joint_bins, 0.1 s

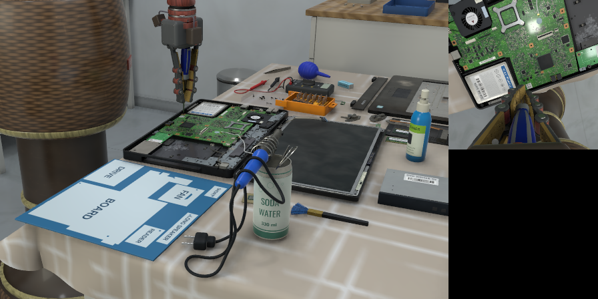R joints 28 29 28 123 -18 0 31, 349 -167 64, -1 0 -100, -66 -75 0, 11. Torso joints 265. Base. Camera 416 -1443 457, 2 92 -39, 100 -2 1

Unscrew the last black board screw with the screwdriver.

127 118 143 120 152 131 144 3 128 128 128 128
